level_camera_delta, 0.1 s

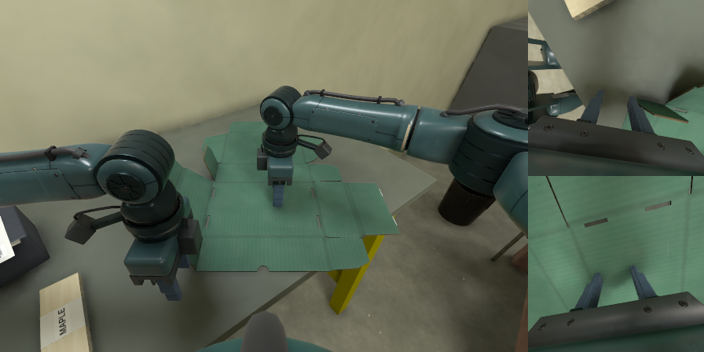R 30 414 410, 0 100 0, 0 0 -100, 50. L -132 377 189, -1 100 -7, 0 7 100, 42. Base. Head 0 42. Camera 429, 0 67 75, 100 0 0

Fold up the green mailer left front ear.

R501518499500500500500 L500500502500500500500 B500500500
